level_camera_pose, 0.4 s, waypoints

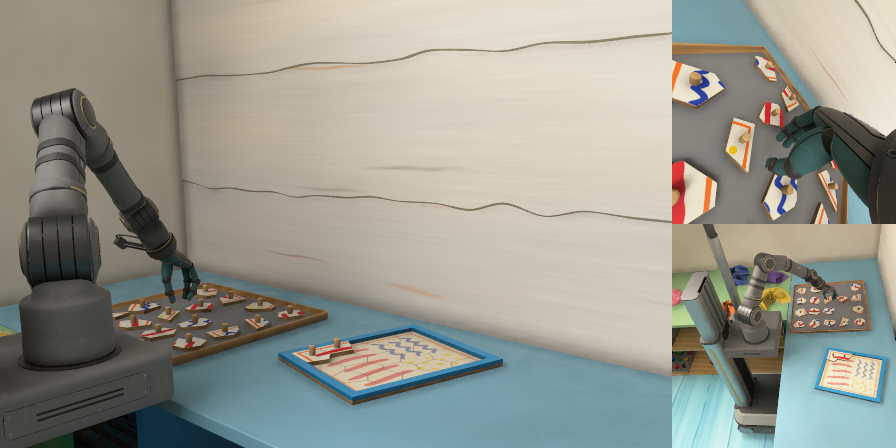R -350 408 1626, -2 100 -3, 60 3 80, 26, tips 12 21 104, 18 59 105, 3 59 105. Base. Camera 1228, -1 16 99, 100 3 0
R413602656498600497560503580026t500500500i500500500m500500500 B500500500

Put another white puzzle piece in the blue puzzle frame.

R404605662500600500562500578026i500499500m500501500
